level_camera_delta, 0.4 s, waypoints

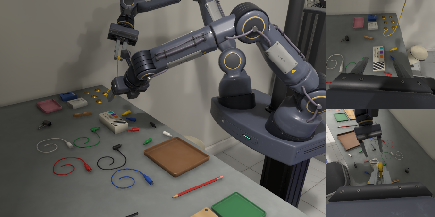R -162 301 1098, -12 71 -69, -95 -28 -13, 12. L -141 411 972, -41 70 59, 86 6 51, 76. Camera 553, 1 42 91, 100 -2 0

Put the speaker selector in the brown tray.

R500500500500500500489 L494575496502488494500
